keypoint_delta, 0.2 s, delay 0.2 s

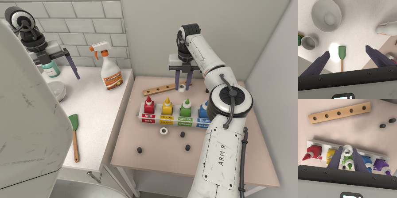R 125 531 525, 0 100 0, 100 0 -6, 36. L -397 440 491, 0 100 0, 84 0 55, 128. Base. Camera 1538, -4 76 65, 100 6 0

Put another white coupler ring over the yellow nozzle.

R445474453512500492486501506 L500500500 B500500500
